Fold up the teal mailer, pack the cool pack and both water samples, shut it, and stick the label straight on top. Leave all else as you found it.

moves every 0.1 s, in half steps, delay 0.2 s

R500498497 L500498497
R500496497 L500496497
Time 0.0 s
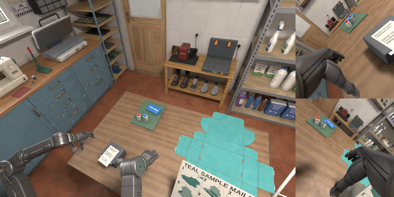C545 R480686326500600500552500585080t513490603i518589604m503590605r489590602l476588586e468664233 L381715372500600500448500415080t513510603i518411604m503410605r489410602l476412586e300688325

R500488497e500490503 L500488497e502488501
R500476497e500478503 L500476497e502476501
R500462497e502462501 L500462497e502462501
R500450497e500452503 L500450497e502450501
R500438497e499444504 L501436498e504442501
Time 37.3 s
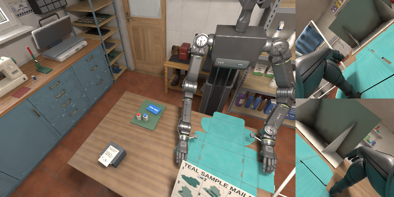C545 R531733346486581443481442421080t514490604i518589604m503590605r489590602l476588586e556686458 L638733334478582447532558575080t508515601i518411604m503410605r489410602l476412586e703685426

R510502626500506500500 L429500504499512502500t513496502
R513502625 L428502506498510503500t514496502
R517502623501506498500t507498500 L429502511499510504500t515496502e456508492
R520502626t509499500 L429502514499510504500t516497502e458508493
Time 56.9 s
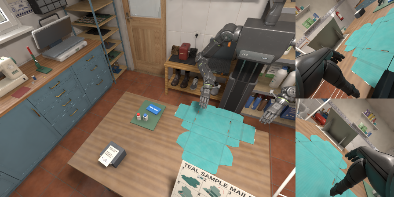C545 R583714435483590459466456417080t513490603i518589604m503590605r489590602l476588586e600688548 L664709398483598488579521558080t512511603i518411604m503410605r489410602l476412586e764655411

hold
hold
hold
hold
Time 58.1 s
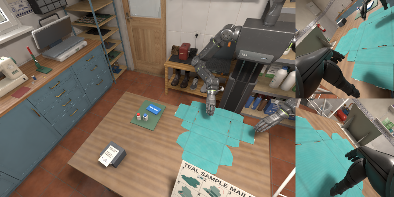C545 R594722428495599485483484403080t513490603i518589604m503590605r489590602l476588586e590688534 L655715384487599497596513523080t512511603i518411604m503410605r489410602l476412586e755651403

L441514403499568494500
L439514414501566496500
L455508443500550500500
L473502470
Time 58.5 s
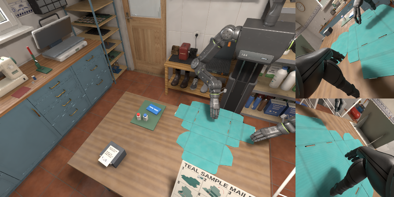C545 R599725426500600498493498400080t513490603i518589604m503590605r489590602l476588586e587687524 L647719368492600501599508488080t512511603i518411604m503410605r489410602l476412586e737649394

R502500501 L490500490499512502500
hold
hold
hold
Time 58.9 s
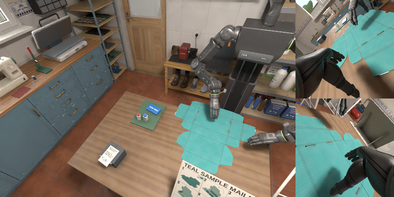C545 R599725426500600498493498400080t513490603i518589604m503590605r489590602l476588586e587687524 L642719362492600503595509471080t512511603i518411604m503410605r489410602l476412586e724653393

R500524500 L500518503e489506502
R500550497 L500538503e482514504
R500570497 L502554504
R498574496500502500500 L503556502500502500500
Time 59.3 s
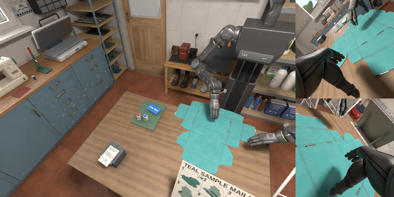C545 R599726426500600498493498400080t513490603i518589604m503590605r489590602l476588586e587687524 L642721362492600503595509471080t512511603i518411604m503410605r489410602l476412586e723653393

R498554499 L503542502
R500532500
hold
hold
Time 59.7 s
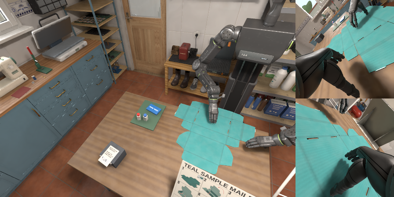C545 R599737425500600498493498400080t513490603i518589604m503590605r489590602l476588586e590689524 L642729362492600503595509470080t512511603i518411604m503410605r489410602l476412586e720657394

hold
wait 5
Lt504497501i500498499
Lt526482502i501489495m500493499r500498499
Lt547456492i503481490m500483496r499490496l498497498
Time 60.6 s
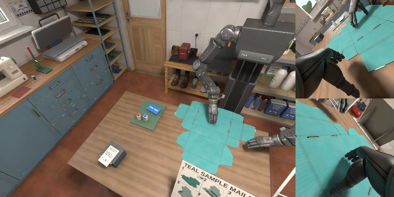C545 R599738425500600498492498400080t513490603i518589604m503590605r489590602l476588586e590690524 L642729362492600503595509470080t513511603i518411604m503410605r489410602l476412586e719658395

Lt545434475i504472480m500468486r497480490l495492494
Lt516425461m500470483r497477487l492486488
Lt489441466i502489489m500484490r497480485l492487487
Lt482466478i501495495m500493493l495492491
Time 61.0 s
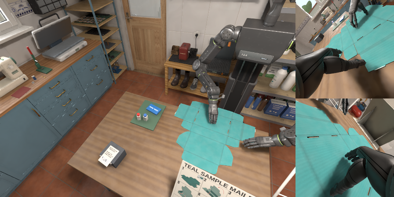C545 R599738425500600498492498400080t513490603i518589604m503590605r489590602l476588586e590690524 L642729362492600503595509470060t565459590i521388591m503385597r488395596l474408583e719658395

Lt487488493i501497496m500496496r499494493
Lt493497500l498497496
R502502504 L514510495t497499501i500497497l499498497
R502510504496500502500 L536532485
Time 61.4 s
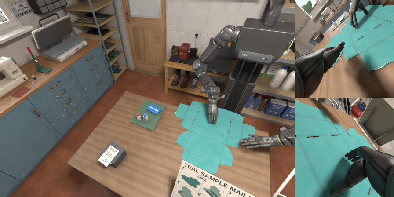C545 R599738425500600498492498400080t513490603i518589604m503590605r489590602l476588586e590690524 L642729362492600503595509470024t549414562i522382585m503372587r485379583l468399575e719658395

R502514504492500504500 L546552479
R504510505486500509500 L540562483i501497496
R505504506479500512500 L523562490i501498497
R504498508475500514500 L508562499
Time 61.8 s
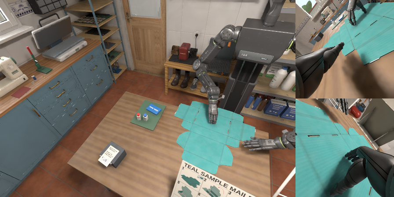C545 R599739425499600496492496400080t513490603i518589604m503590605r489590602l476588586e591690524 L647734360491600503595509470025t547413563i522380583m503371586r485379582l467399574e719660396

R503498510475500514500 L502552504
R503500510474500515500 L499534504i500499498
R504502508476500512500 L491516508
Rt501501500 L479504514
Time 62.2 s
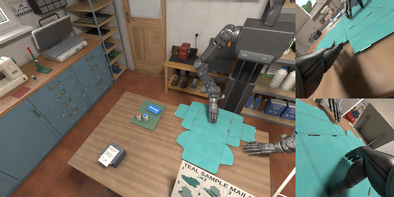C545 R599739425492598484493483402080t512489603i518589604m503590605r489590602l476588586e594691529 L649744359491600503595509470024t547413563i523380583m503371586r485379582l467399574e712665399

L466500522i500497497
L457498527
R499502502 L453498529
L453498529e483496502
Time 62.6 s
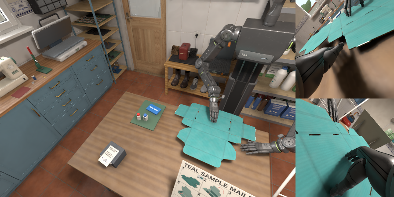C545 R600738426488596476494475403080t512489603i518589604m503590605r489590602l476588586e598692533 L645745361492600503595509470025t547413563i522380582m503371586r485379582l467399574e709666400

R498502499504500498500t502502500 L460498527
R497504498513500492500t502503501
R496506495522500487500t502504501 L487498510i500499499
R496506495529500484500t502506502
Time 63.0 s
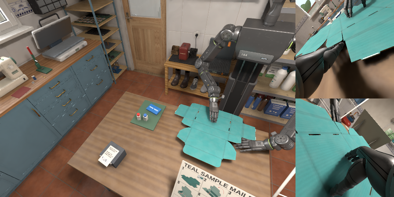C545 R599739426488597477494476403080t513489602i518589604m503590605r489590602l476588586e598692533 L638745365492600503595509470025t547413563i522378580m503371586r485379582l467399574e707666400

R498506493532500484500t502507502
R498506493534500485500t502506501 Li500501500
R498508493532500487500t501504501 Li501500500m501499499
R498508493532500491500 Lm501500499
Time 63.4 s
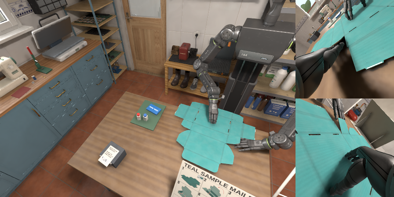C545 R599739425496600492493491401080t513491603i518589604m503590605r489590602l476588586e593691527 L637745366492600503595509470026t547413563i522378580m503371586r485379582l467399574e707666400

R499508494526500495500m500499501 L502486504500502500500i500501501
R501510498520500497500t499497500 L503468510500506500500i500501501m500500499
Rt499496500 L495450516498506499500m500499500
L482444527498506496500m500500501
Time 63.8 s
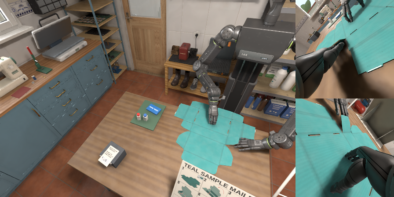C545 R599739424500600505492505400080t514494604i518589604m503589604r489590602l476588586e590690520 L637744366492600503595509470025t547413563i523379581m504372586r485379582l467399574e707666400

L466444535498502493500m500499499
R499516504 L451450538497502488500
Rm501501502 L443462539496500485500m501499498l500498498
Rm501502502 L434476541494502481500m501498497
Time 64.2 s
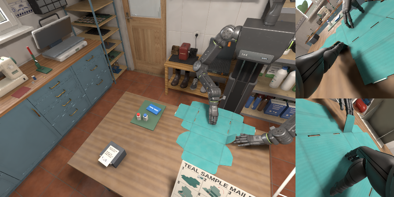C545 R599739424500600507492507401080t513490603i518589604m503588604r489590602l476588586e590689518 L635736370495600501594506467024t547413563i523379581m503373588r485379581l467398574e712662397

L431492538494500481500m501497497e431474495
L429508537493500480500m501498498l499498498
Rm501502502 L439522531493500480500m501498498
Rm500503502 L454530525495500484500
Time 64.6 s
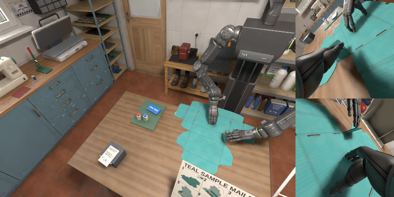C545 R599739424500600507492507401080t513490603i518589604m503588605r489590602l476588586e590689518 L626733376504600499594495467025t547413563i523379581m504371586r485379581l467397572e706657395

L470528517l500499498
Rm500503502
L499498502
Rm500504502 L514470491501502506500m500500499l500499499
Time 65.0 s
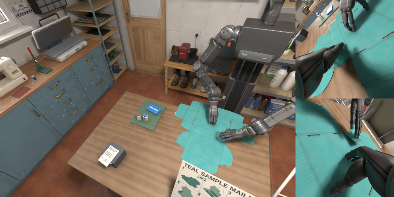C545 R599739424500600506492506400080t513490603i518589604m504589605r489590602l476588586e590689518 L619737380513599496594487468025t547413563i523379581m504370585r485379581l466397572e695657398

L514444491503504510500
Rm500504501 L501422496506508515500m499500500
L478408509506512515500m500499499l500499498
Rm500505500 L456400519507516518500m500501501e505464484
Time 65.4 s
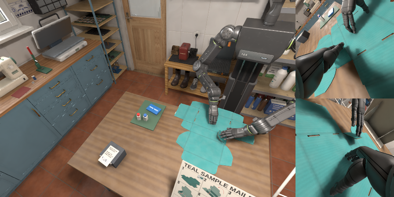C545 R599738424500600506492506400080t513490603i518589604m504588606r489590602l476588586e590689519 L620732379510599496594490466025t547413563i523379581m504371584r485379581l467396571e697656396

L452412521506516515500
L464442515l499499499
Rm500505500 L481470508
Rm500505500
